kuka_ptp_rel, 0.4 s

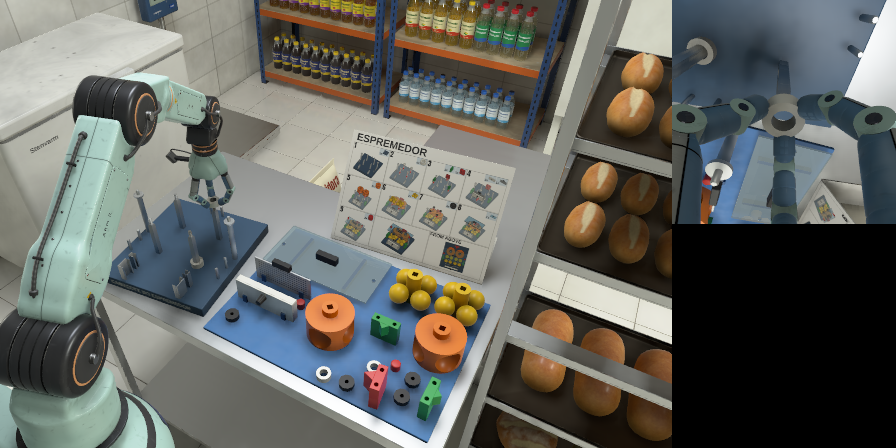R joints -20 40 78 -2 54 32, 543 203 163, 0 2 -100, 98 -19 -1, 24, tips 0 -21 145, 17 9 145, -17 10 144. Torso joints 273. Base. Camera -236 -592 1022, 65 37 -66, 50 -87 1

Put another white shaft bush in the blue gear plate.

PTP_REL {A1 0.08, A2 1.42, A3 0.38, A4 -0.02, A5 -1.80, A6 -0.03}
GRIP(9.5)
